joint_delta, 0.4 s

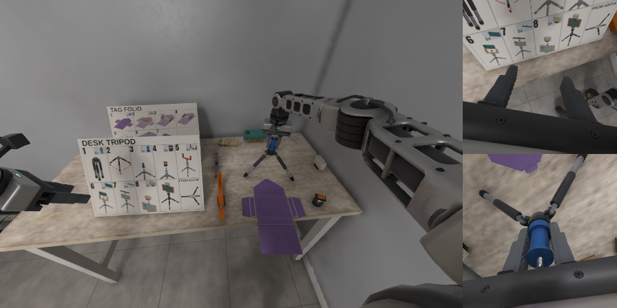R joints 84 27 -103 34 100 -77 -148, 606 -331 911, 1 0 -100, 44 90 0, 27. L joints 16 55 1 118 -108 90 -11, 433 305 1012, 40 -32 -86, -62 -78 0, 60. Torso joints 458. Base. Head -14 41. Camera 122 -20 1339, 73 -18 -66, -24 -97 0

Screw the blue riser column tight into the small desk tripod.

R496495489489513508927495 L498498498499497497498500 T502 B500500500
